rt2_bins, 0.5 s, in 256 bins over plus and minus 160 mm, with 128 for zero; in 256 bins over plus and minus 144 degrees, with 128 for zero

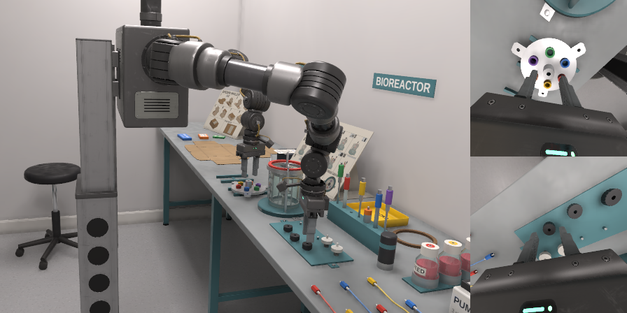R 444 -351 54, 0 0 -100, 26 97 0, 42. L 453 181 78, 0 0 -100, -93 -38 0, 44. Base. Camera -116 -1385 552, 30 92 -24, 95 -30 5

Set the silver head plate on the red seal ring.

0 128 128 128 128 128 128 158 127 128 102 128 128 128 153 128 128 128
